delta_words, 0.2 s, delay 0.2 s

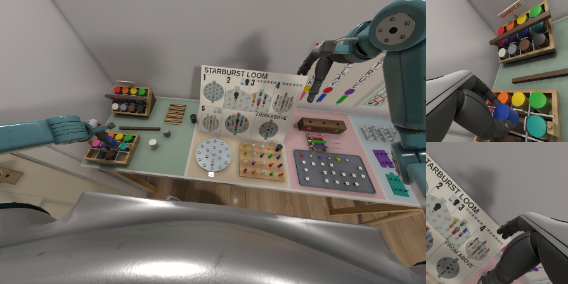R 271 274 352, 0 100 0, 11 0 99, 96, tips 15 -12 123, 21 106 124, 4 106 125. L -439 506 305, 0 100 -1, 62 0 -78, 17, tips 15 -25 124, 15 -68 125, 6 -45 64. Base. Camera 605, 0 87 50, 100 0 0

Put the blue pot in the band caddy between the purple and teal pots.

R right 0t500500500 L left 1 down 8 tipaway 0 close 15t500494498i501507498m500500500 B500500500
